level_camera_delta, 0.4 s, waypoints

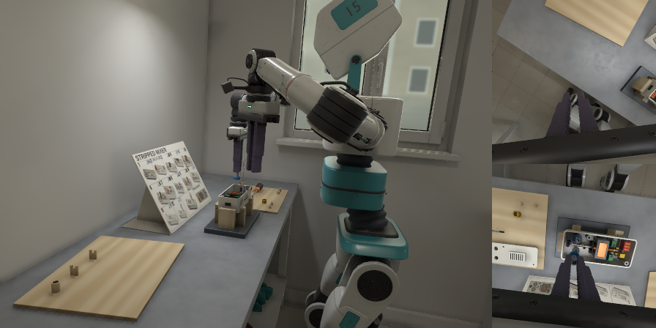R -17 284 1319, 1 100 0, -26 0 -97, 12. L 31 179 867, -1 100 0, -48 0 88, 15. Base. Camera 486, 1 20 98, 100 -6 0

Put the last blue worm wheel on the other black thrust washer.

R495500495500498501488 L500500500500500500500 B500500500
